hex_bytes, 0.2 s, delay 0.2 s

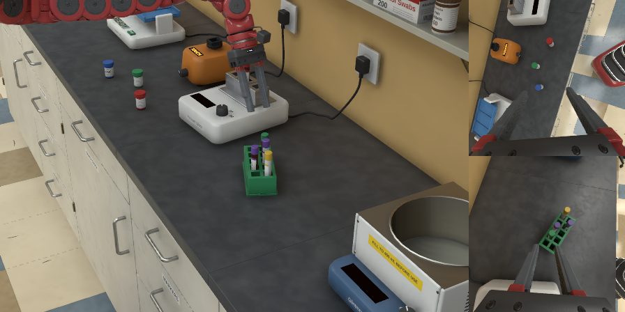R 51 770 1519, 22 91 -36, -85 0 -53, 32. L -471 659 1934, 42 91 0, -62 29 -73, 80. Camera 929, 0 51 86, 100 1 0

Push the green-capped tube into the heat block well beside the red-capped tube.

83581A84F7F17FD814980803800801800800801000
